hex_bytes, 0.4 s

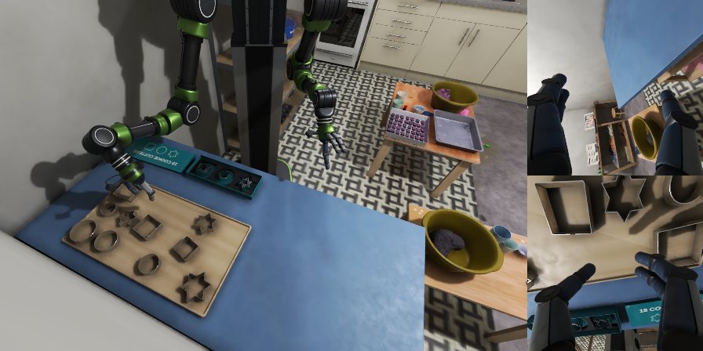R -422 727 514, 1 100 0, -87 1 50, 55, tips 0 -37 145, 12 36 147, -12 36 147. L 276 671 645, 17 32 -93, -6 95 31, 126, tips 0 75 145, 12 -74 147, -12 -74 147. Base. Camera 1612, 1 77 64, 100 -1 0

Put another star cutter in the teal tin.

B088C28F77FD8018418FE8008008008008008008008008008057FF800800800800000800800800800800800800800800800800800
